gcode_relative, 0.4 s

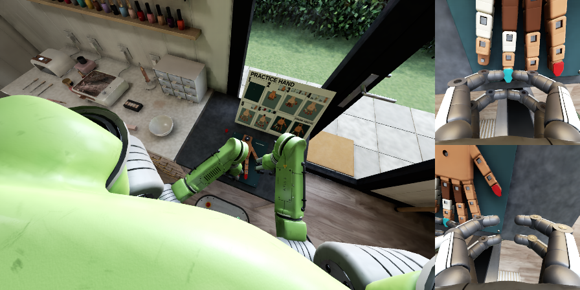R 362 -114 89, 0 0 -100, 21 -98 0, 22, tips 19 -19 131, 18 19 130, -18 18 130, -18 -18 131. L 294 42 26, -9 -2 -100, -11 -99 2, 10, tips 19 13 131, 18 -13 131, -18 -6 131, -18 5 131. Base. Camera 89 24 759, 41 17 -90, 38 -93 0

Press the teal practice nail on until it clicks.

T2 G91 G1 X-1.6 Y-0.1 Z-4.1 A-0.8 B-1.9 C-2.0 S0.2
T2 M100 (thumb) -0.5 -7.9 -6.1
T2 M100 (index) 0.0 10.6 -8.4
T2 M100 (middle) 0.0 11.2 -10.5
T2 M100 (ring) 0.0 -9.9 -9.6
